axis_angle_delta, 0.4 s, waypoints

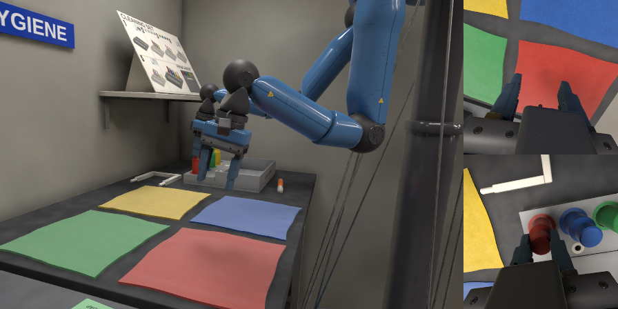R 617 -71 120, 18 0 -98, 0 -100 0, 29. L 378 375 143, 21 0 -98, -98 -1 -21, 56. Base. Camera 149 1000 312, 29 -94 -17, -95 -31 4

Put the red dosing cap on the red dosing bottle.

right position: 0.0 0.0 0.5; rotation: -0.49 0.39 -0.77 0.4; gripper: 0.0
left position: 0.0 0.0 0.0; rotation: -0.06 0.30 0.95 0.5
base: 0.0 0.0 0.0
